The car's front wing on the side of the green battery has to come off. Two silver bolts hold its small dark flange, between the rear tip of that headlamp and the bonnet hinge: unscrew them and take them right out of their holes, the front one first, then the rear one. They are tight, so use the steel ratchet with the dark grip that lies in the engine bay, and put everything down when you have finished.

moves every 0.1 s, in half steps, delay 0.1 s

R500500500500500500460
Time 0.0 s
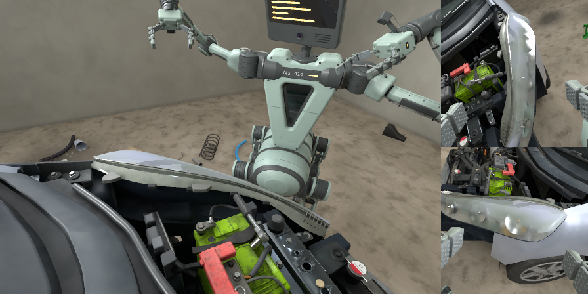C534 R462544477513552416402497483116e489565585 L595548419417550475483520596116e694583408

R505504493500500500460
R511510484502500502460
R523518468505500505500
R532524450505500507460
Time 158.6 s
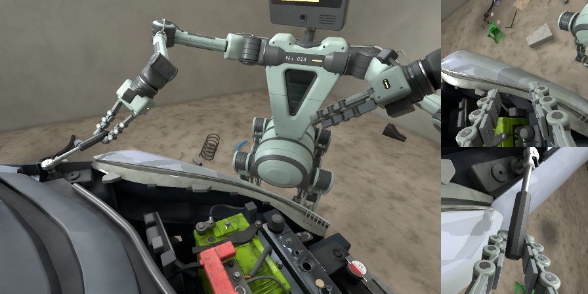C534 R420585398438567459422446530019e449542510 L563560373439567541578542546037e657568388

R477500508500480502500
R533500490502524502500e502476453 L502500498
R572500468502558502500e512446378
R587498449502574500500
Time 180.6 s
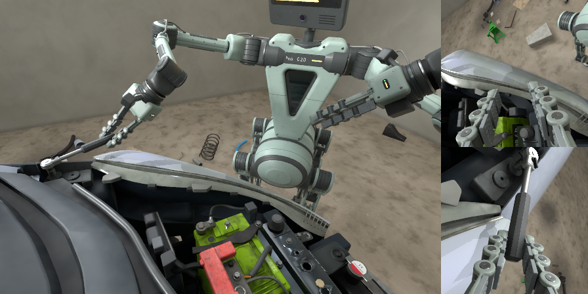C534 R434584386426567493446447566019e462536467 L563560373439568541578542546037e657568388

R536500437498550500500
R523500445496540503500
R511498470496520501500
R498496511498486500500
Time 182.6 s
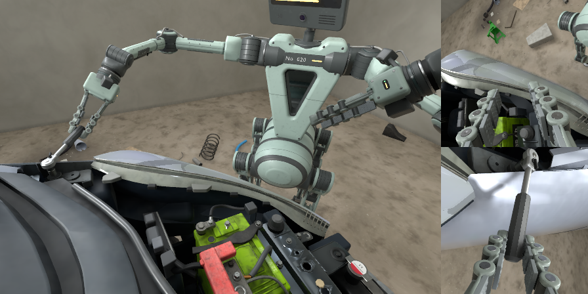C534 R405584400461566436415448498019e449548522 L563560373439567541578542546037e657568388

R556502493500540498500
R578500479502556498500
R588500467502568498500
R589500451502574500500
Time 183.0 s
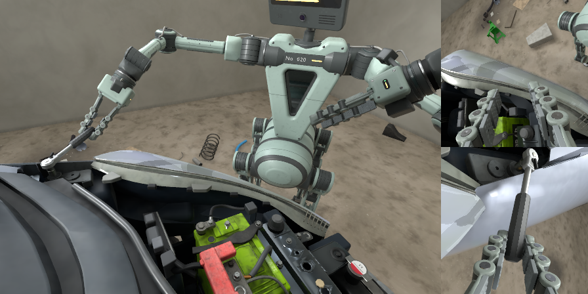C534 R420585397438566458421448534019e449544507 L563560373439568541578542546037e657568388

R585500437500578500500e543458306
R571498429500574498500e566468311
R555498428498566500500
R543500430498558500500
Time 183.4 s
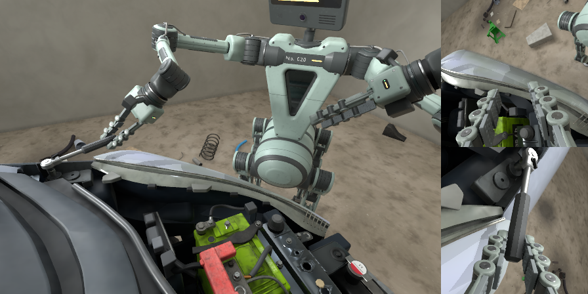C534 R436584383425566500453447571019e463538465 L563560373439568541578542546037e657568388

R532500438496548501500
R522500448496534503500
R512500462496522503500
R501498496496496501500
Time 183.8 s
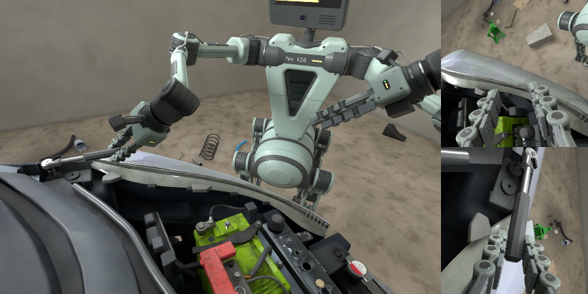C534 R441585372428566522477447582019e483542442 L563560373439568541578542546037e657568388

R492498528498470500500
R480496548498454498500
R469500558500444498500 L500500500
R460502563502440500500
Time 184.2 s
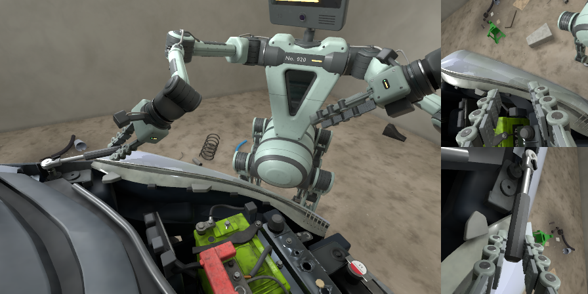C534 R437584381425566500455449573019e464538463 L563560373439567541578542546037e657568388

R444502566502432500500
R426502567502422498500
R415504559502420498500
R412506543502424500500
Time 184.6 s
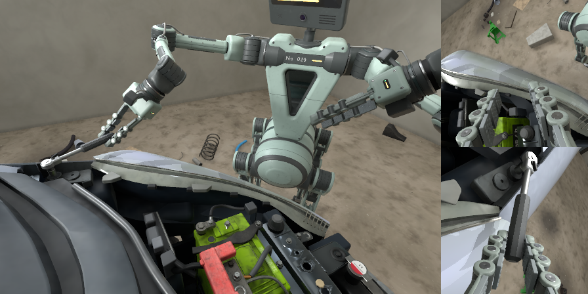C534 R425584394434566464426449544019e449544504 L563560373439567541578542546037e657568388

R416506528502428502500
R426504517503438504500
R444502507501454504500
R472500503501476504500
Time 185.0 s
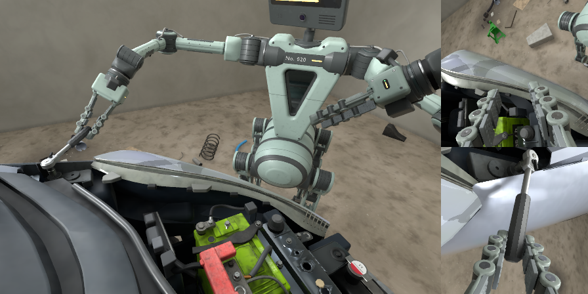C534 R405585400462566436414449499019e449549522 L563560373439567541578542546037e657568388

hold
hold
hold
R500500500
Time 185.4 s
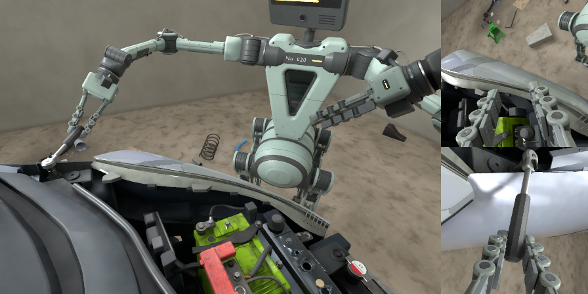C534 R404584400462566435415448497019e449549522 L563560373439567542578542546037e657568388

hold
R518500499500512500500
R544502495500532500500
R566502485502548500500
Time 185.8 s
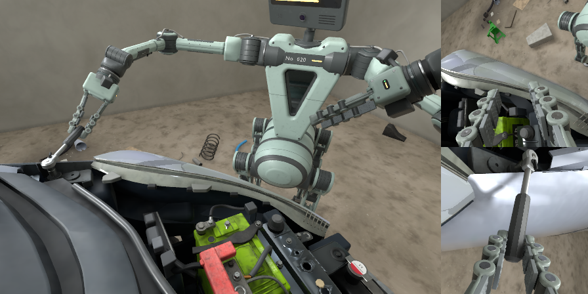C534 R409585400454565439415448508019e449549521 L563560373439567541578542546037e657568388

R581500474502562498500
R589500461502570498500
R586500443500576498500
R580498430500578498500
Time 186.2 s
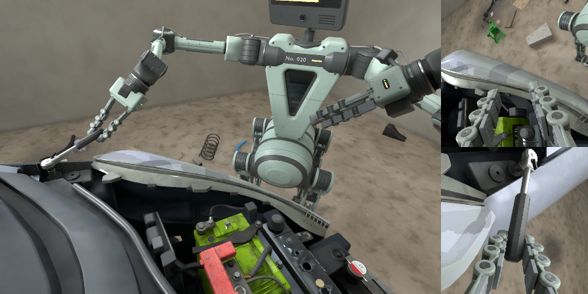C534 R427585392430566472431448550019e451543492 L563560373439568541578542546037e657568388

R565498426500570500500
R547500427498560500500e585492342
R537502433498552500500
R525500441498542500500
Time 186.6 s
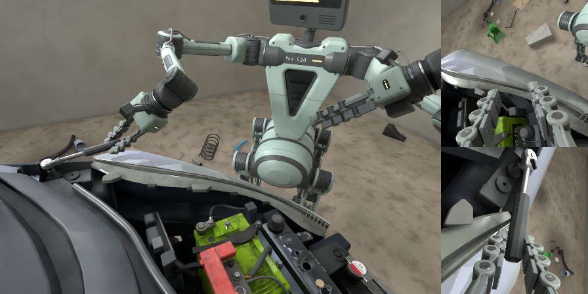C534 R438584379425565508462447576019e471541454 L563560373439568541578542546037e657568388

R518502450496532501500
R507500479496508501500
R496500515496480501500
R484498539498462498500
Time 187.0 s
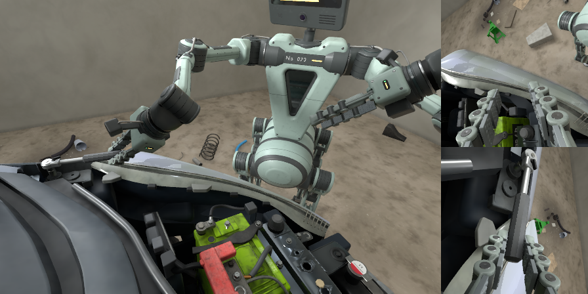C534 R441585372427565521477447582019e477542446 L563561373439567542578542546037e657568388

R472498553500448498500
R462500561500440500500
R452502565500434498500
R432504566502426498500
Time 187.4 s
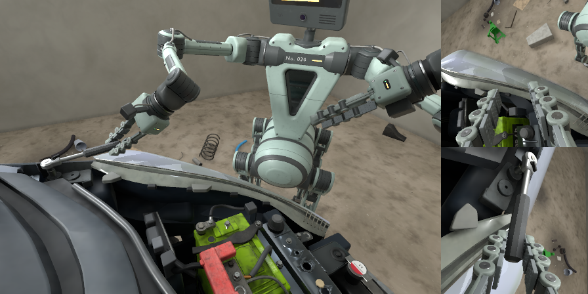C534 R435584385424565490447449567019e456541477 L563560373439567542578542546037e657568388

R421504564504422499500
R427506547502432502500
R442504528502448502500
R469500511502472502500
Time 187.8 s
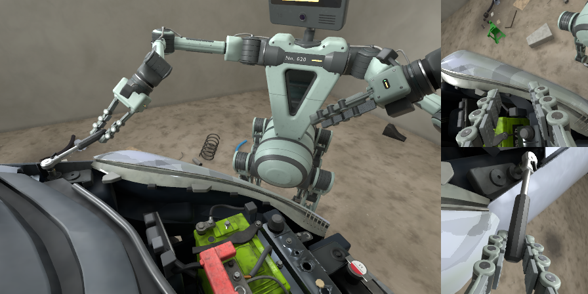C534 R419584397440565453420449531019e448547513 L563560373439567541578542546037e657568388

hold
hold
hold
R477502506500478498500
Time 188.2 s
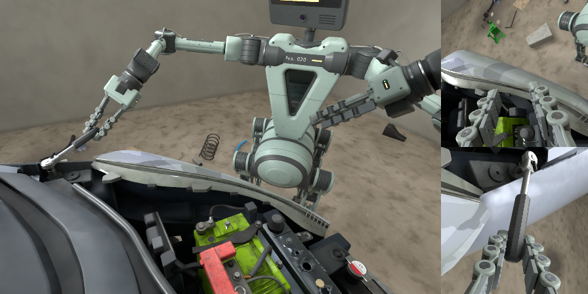C534 R417584398443565449418448525019e448548514 L563560373439567542578542546037e657568388

R453502512497458496500
R445502509498454498500
R452500504498460502500
R474498500500476502500
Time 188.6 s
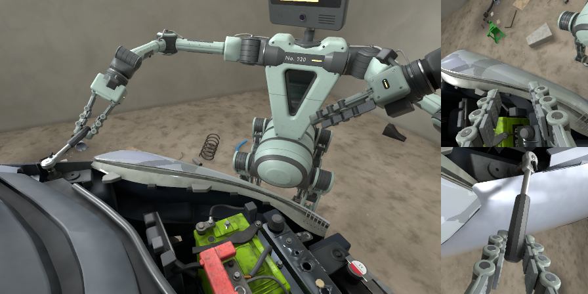C534 R406585400462565435413450501019e449550523 L563560373439567541578542546037e657568388

R494498499
R504498499500500502500
R502500500
hold
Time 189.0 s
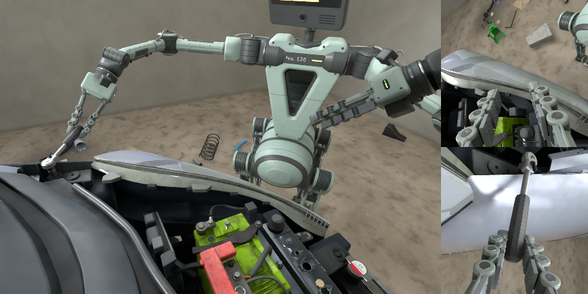C534 R404584400465565433414449496019e449550523 L563560373439567541578542546037e657568388

R506500499500502498500
R530502497500520498500
R558502492500540498500
R578500479500556498500
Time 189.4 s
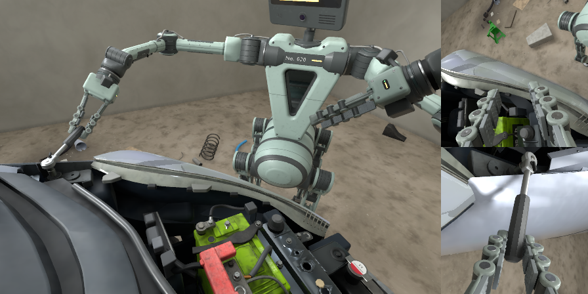C534 R408585400457564437414450507019e449550521 L563560373439567541578542546037e657568388

R586500467500564498500
R585500453500570498500
R581500438498574498500
R573498429498574498500
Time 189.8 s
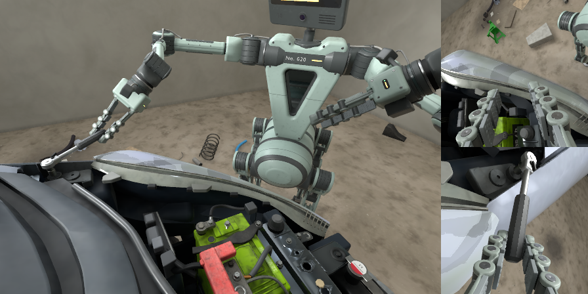C534 R426584393431565467429450550019e451545490 L563560373439568541578542546037e657568388

R559500429498566498500
R541500440498550498500e571490366
R510500484498506500500
R477500532498462500500
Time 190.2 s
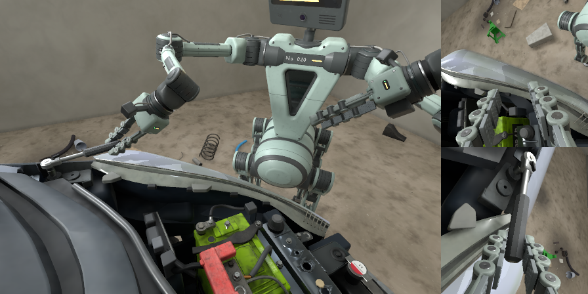C534 R438584380424564502459449576019e463543464 L563561373439567541578542546037e657568388

R447500560495434497500e421518659
R430502566500422498500 L498500500
R426504557502424500500
R434504540502438502500 L498504498
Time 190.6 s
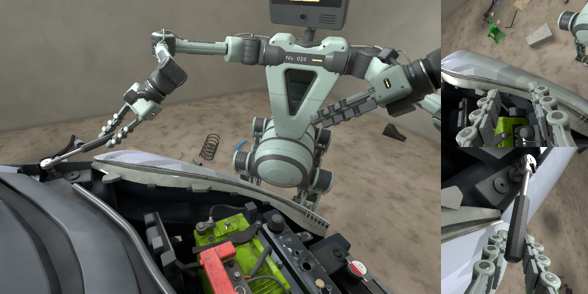C534 R424584394436565460424452544019e449547503 L563560373439567541578542546037e657568388

R455502524503456504500
R470502515503474504500
hold
R492506503
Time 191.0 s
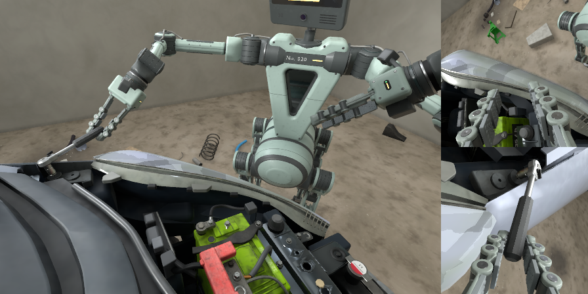C534 R419584397444564448418452530020e448549514 L563560373439567542578542546037e657568388

hold
R498504500503496506500
R506502497502498510500
R509500494503500516500
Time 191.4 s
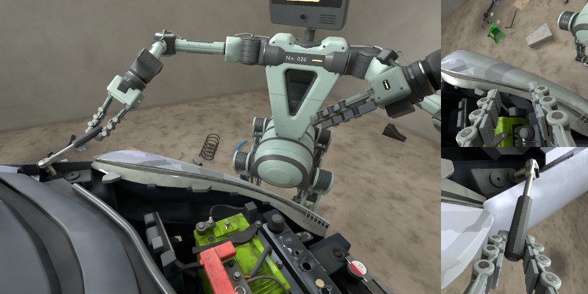C534 R419584397441563449419450531020e448549513 L563560373439567541578542546037e657568388

R511500494505498519500
R509504494507498517500
hold
hold
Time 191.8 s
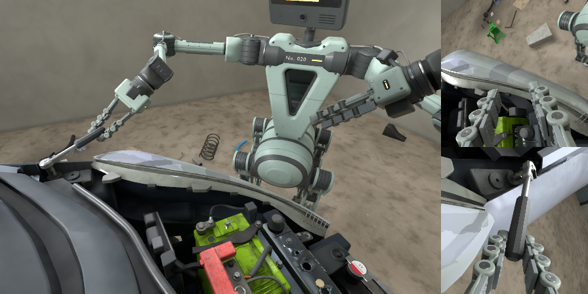C534 R421584396432556452427439532019e448550509 L563560373439567541578542546037e657568388

hold
R506502497501498506500
R509502494500498512500
R508502497500498510500
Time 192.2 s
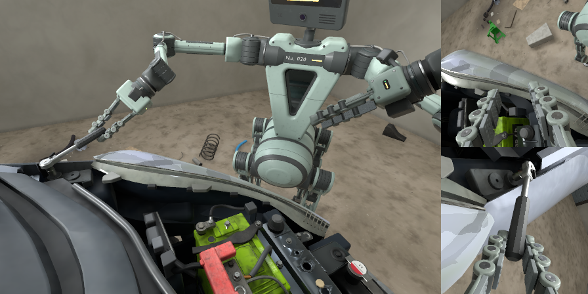C534 R422584395429552452431436533019e448550508 L563560373439567541578542546037e657568388

R504500499499498504500
R502496500498498500500
R500494500498498500500
R500490500
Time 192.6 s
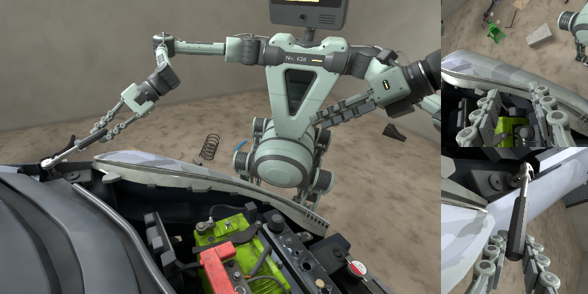C534 R423584395428551452432435533019e448550508 L563560373439567541578542546037e657568388

R500488500
hold
hold
hold
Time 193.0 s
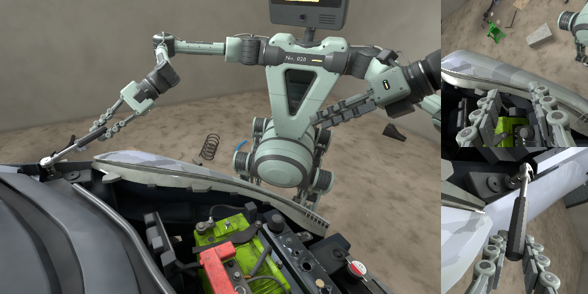C534 R422583395429550451432435533018e448550508 L563560373439567541578542546037e657568388

R502498500
R502498500498500498500
R500500502493498495500
R498502502488498492500
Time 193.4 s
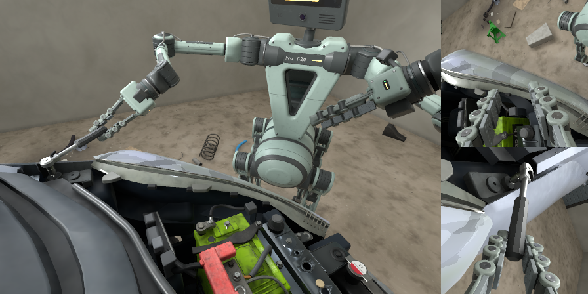C534 R423583395429551451431436534018e448550509 L563560373439567541578542546037e657568388

R500502502491498495500
R502500502494498501500
hold
hold
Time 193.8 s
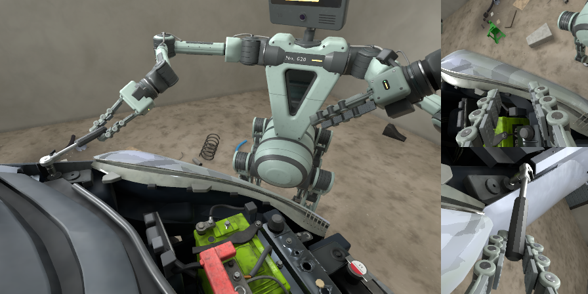C534 R422583396430549448429439537018e448551511 L563560373439567541578542546037e657568388

hold
R502498500
R502496500
R502492500
R502490500
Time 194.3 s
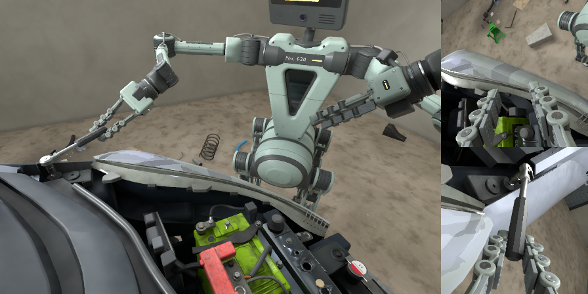C534 R423583396431550447429440536018e448551511 L563561373439567541578542546037e657568388

R498492502
hold
hold
hold
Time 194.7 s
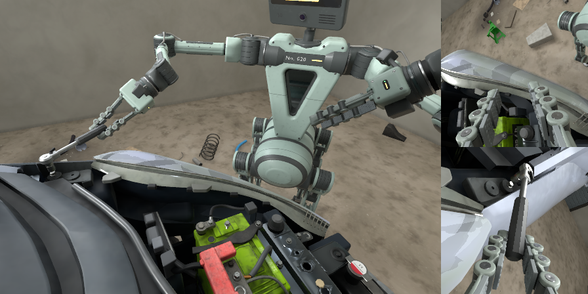C534 R422582396431550447429440536018e448551512 L563560373439567541578542546037e657568388

R504488501
R511474504
R523456506e502486498
R540446508498496500500e502480502
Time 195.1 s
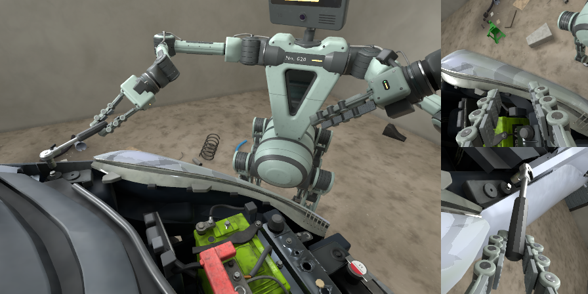C534 R426575397431550447429440536018e448549512 L563561373439567542578542546037e657568388

R565456503500488500500
R585474502500482498500
R597490498498476498500
R603500495498474498500
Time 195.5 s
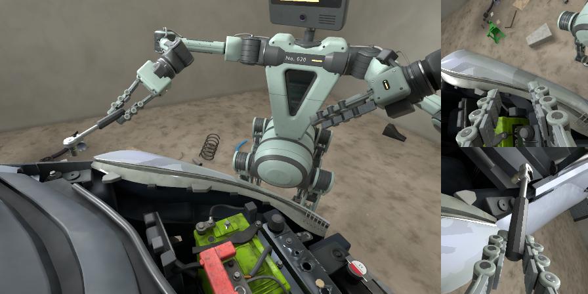C534 R443570397439550439424440527018e448547513 L563560373439567542578542546037e657568388

R602506493500474498500
R604508493500472498500
R604506493499472496500e502492488
R603504495499474496500
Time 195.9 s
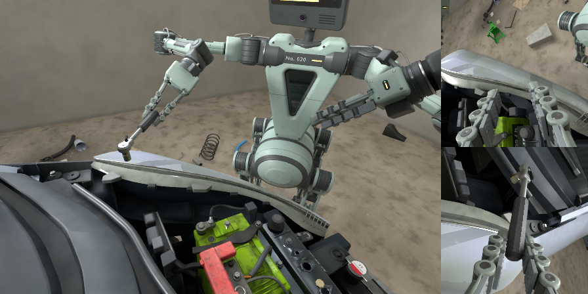C534 R466571396454551428419442510018e448547512 L563560373439567542578542546037e657568388

R603504495500474498500
R603508495500472498500
R603506495497472496500
R603504495497474496500e506490463
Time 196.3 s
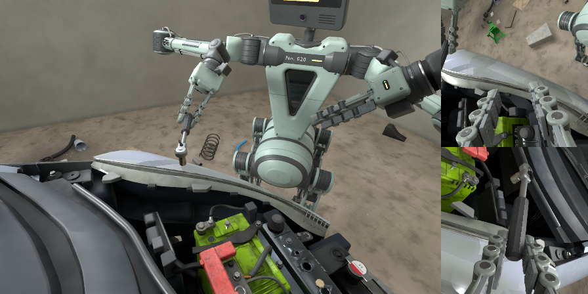C534 R489573395471552420418443494018e449546506 L563560373439567542578542546037e657568388

R603504495500474498500e505484459
R603504495500472498500e509486454
R601504495499472496500e510492452
R603506495499474496500e511490447
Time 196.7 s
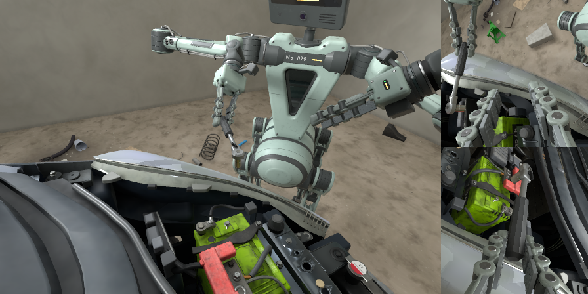C534 R511574394488552416420445477018e450543496 L563560373439567541578542546037e657567389

R603506495497474496500
R601504495498474498500
R589502499500476498500
R575502500499480496500
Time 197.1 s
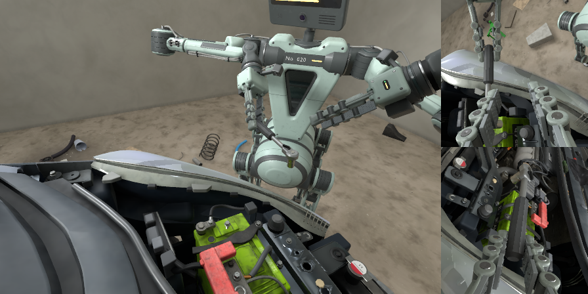C534 R533575393505552415425446462018e454542482 L563560373439567541578542546037e657568388

R554502497499484496500
R534502498498490498500e511494480
R516500499e505492491
Re502498498
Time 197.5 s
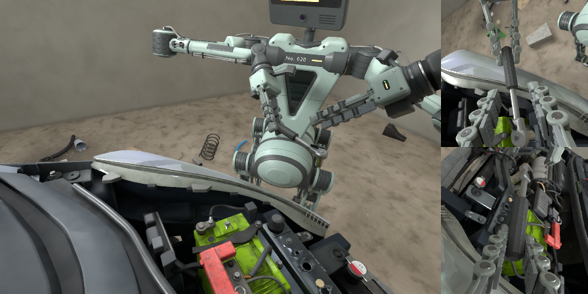C534 R542575393512551415428446457018e456541477 L563560373439567541578542546037e657568388

hold
hold
hold
hold
L490510504
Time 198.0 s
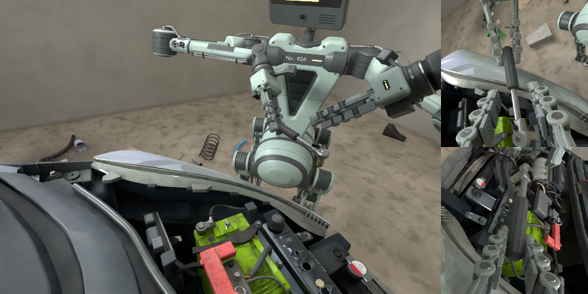C534 R542575392512551415427446457018e456541477 L563560373439567541578542546037e657568388

L479520508
L466534514500502500500
L458542517
L463540518
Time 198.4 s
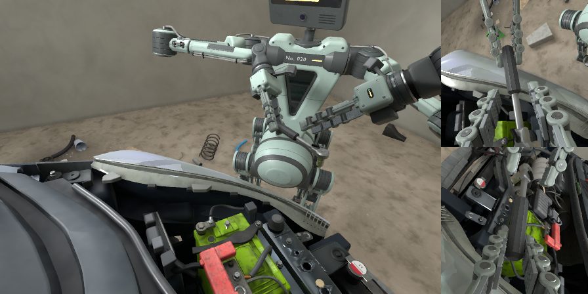C534 R542576392512552415427446457018e456541477 L556567376439567542578542546037e654572388

L471532519
L478524516500500500500
L484518511
L491510506
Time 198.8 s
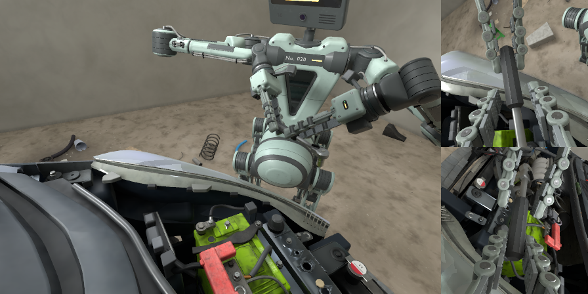C534 R542576392512551415427446457018e456541477 L551574379440568542579542546037e652575389

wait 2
L502498500500500500463
hold
L500500500
hold
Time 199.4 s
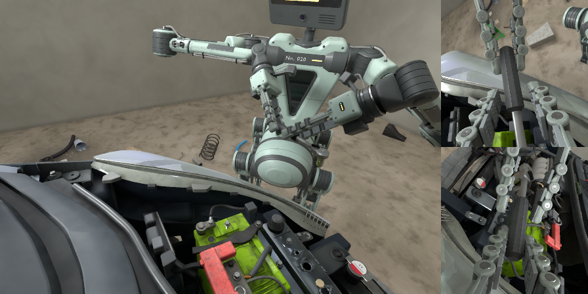C534 R542575392512551415427446457018e456541477 L551574379439568542578542546034e652575389

hold
hold
hold
hold
